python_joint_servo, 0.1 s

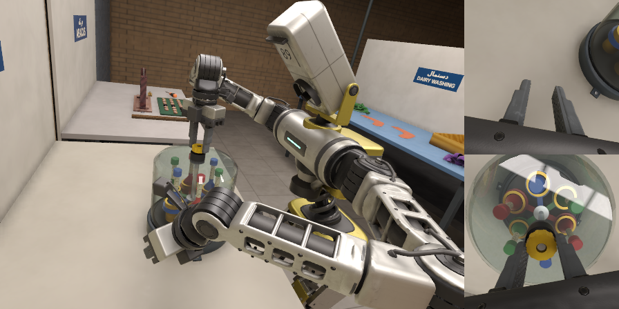R joints 108 29 -80 108 -68 102 -135, 357 -75 274, 0 1 -100, -61 79 1, 37. L joints 96 68 -96 109 -72 51 -25, 475 202 172, 32 -56 -77, -87 -50 0, 30. Torso joints 331. Base. Camera 525 645 571, -32 -86 -39, -95 28 16
right.servo_j([1.888, 0.511, -1.390, 1.891, -1.190, 1.787, -2.351])
right.gripper.move(0.037)
left.servo_j([1.682, 1.193, -1.682, 1.911, -1.261, 0.897, -0.435])
left.gripper.move(0.030)
torso.move(0.331)
base.move(0.000, 0.000, 0.000)

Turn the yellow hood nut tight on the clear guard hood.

right.gripper.move(0.000)
